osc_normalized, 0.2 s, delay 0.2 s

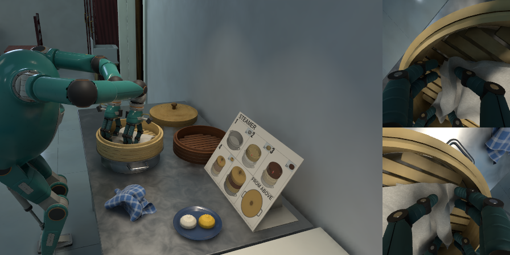R 424 -354 127, -14 -14 -98, -70 -69 20, 27, tips 0 -22 145, 12 21 147, -12 21 146. L 345 -272 124, -14 -15 -98, 68 70 -21, 27, tips 0 22 145, 12 -22 146, -12 -21 147. Base. Camera 204 -1544 764, 34 84 -42, 93 -35 6

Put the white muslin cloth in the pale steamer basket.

[0.009, -0.094, 0.207, 0.015, -0.010, 0.056, -0.15, 0.000, -0.025, 0.000, 0.000, 0.025, 0.000, 0.000, 0.025, 0.000, 0.006, 0.023, 0.206, -0.001, -0.008, -0.052, 0.58, 0.000, 0.000, 0.000, 0.000, 0.000, 0.000, 0.000, 0.000, 0.000, 0.000, 0.000, 0.000]
